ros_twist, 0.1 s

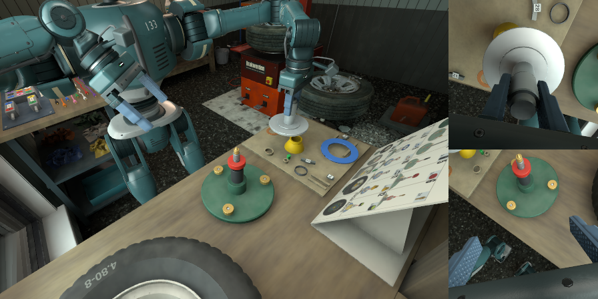R 328 -50 291, 33 42 -84, 78 -63 -1, 110. L 419 330 184, -1 1 -100, 19 -98 -1, 31. Base. Camera 767 -158 526, -63 41 -66, 59 80 -6

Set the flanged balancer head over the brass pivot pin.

right_twist: {linear: {x: 0.000, y: 0.000, z: 0.000}, angular: {x: 0.00, y: 0.00, z: 0.00}}
right_gripper: {position: 0.110}
left_twist: {linear: {x: 0.030, y: -0.215, z: 0.094}, angular: {x: 0.00, y: 0.00, z: 0.00}}
left_gripper: {position: 0.023}
cmd_vel: {linear: {x: 0.000, y: 0.000}, angular: {z: 0.00}}
